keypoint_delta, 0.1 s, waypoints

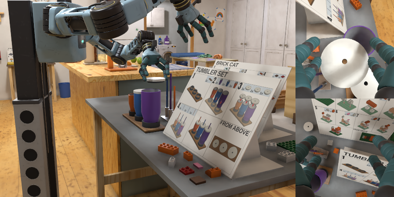R 192 9 1157, 47 80 38, 62 0 -78, 84, tips 19 -50 131, 19 51 131, -19 50 131, -19 -50 131. L 34 169 1247, 20 71 -68, -96 0 -28, 75, tips 18 46 131, 19 -46 131, -19 -46 131, -19 46 131. Base. Camera 386, 0 21 98, 100 1 0

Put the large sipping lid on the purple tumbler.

R501500500494500504503500499t500500500i500500500m500501500r500499500 L483513448505501501496501499t500500500i500500500m500512500r500488501 B501501500
